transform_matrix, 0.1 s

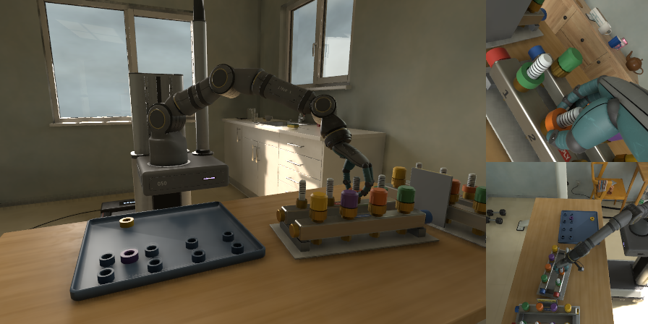R 583 361 94, 0 0 -100, 99 12 0, 26, tips 14 20 104, 20 59 105, 5 58 105. Base. Camera 1085 -155 307, -90 39 -21, 40 92 0
matrix: -0.118 0.993 0.002 0.583 0.993 0.118 -0.002 0.361 -0.002 0.002 -1.000 0.094; gripper: 0.026; thumb: 0.014 0.020 0.104; index: 0.020 0.059 0.105; middle: 0.005 0.058 0.105
base: 0.000 0.000 0.000

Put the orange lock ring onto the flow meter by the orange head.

matrix: -0.118 0.993 0.001 0.582 0.993 0.118 -0.002 0.361 -0.002 0.001 -1.000 0.096; gripper: 0.028; thumb: 0.014 0.019 0.104; index: 0.020 0.060 0.105; middle: 0.006 0.059 0.105
